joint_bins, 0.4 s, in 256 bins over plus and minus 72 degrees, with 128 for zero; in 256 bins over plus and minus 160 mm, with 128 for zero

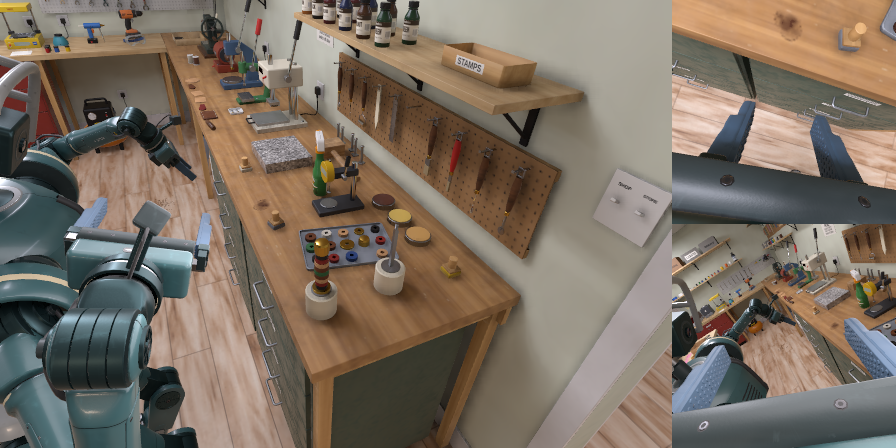R joints 26 65 46 117 -38 82 6, 259 -298 489, 34 94 -7, 90 -35 -26, 110. L joints 0 77 19 132 -107 87 36, 406 370 193, 55 0 -84, -1 -100 0, 54. Torso joints 416. Base. Camera 245 -756 778, 42 69 -59, 86 -50 3

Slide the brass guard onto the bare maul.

128 128 128 128 128 128 128 255 128 127 129 128 128 129 127 126 128 176 74 118
